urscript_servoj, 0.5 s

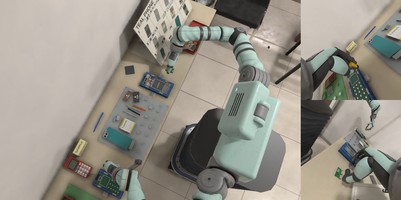R joints 35 64 -18 107 133 -87 -30, 447 -231 30, 1 17 -98, 4 98 17, 16, tips 14 19 91, 14 59 92, 6 37 62. L joints 69 103 -58 127 90 -65 71, 474 337 120, 0 0 -100, -100 1 0, 5, tips 12 -31 104, 22 -48 106, 5 -47 105. Torso joints 195. Base. Camera 309 306 1257, 13 -26 -96, -91 -42 0
servoj([0.6058, 1.1197, -0.3189, 1.8601, 2.3201, -1.5251, -0.5247]) # right
rq_move(205) # right
set_thumb([0.014, 0.019, 0.091]) # right
set_index([0.014, 0.059, 0.092]) # right
set_middle([0.006, 0.037, 0.062]) # right
servoj([1.2109, 1.8054, -1.0057, 2.2209, 1.5727, -1.1346, 1.2468]) # left
rq_move(241) # left
set_thumb([0.012, -0.031, 0.104]) # left
set_index([0.022, -0.048, 0.106]) # left
set_middle([0.005, -0.047, 0.105]) # left
set_torso([0.195])
set_base([0.000, 0.000, 0.0000])

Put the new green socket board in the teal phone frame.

servoj([0.6329, 1.1301, -0.3725, 1.8653, 2.2867, -1.5722, -0.5168]) # right
rq_move(221) # right
set_thumb([0.014, 0.023, 0.091]) # right
set_index([0.015, 0.054, 0.092]) # right
set_middle([0.005, 0.037, 0.062]) # right
rq_move(255) # left
set_thumb([0.014, -0.041, 0.101]) # left
set_index([0.019, -0.039, 0.103]) # left
set_middle([0.005, -0.043, 0.103]) # left
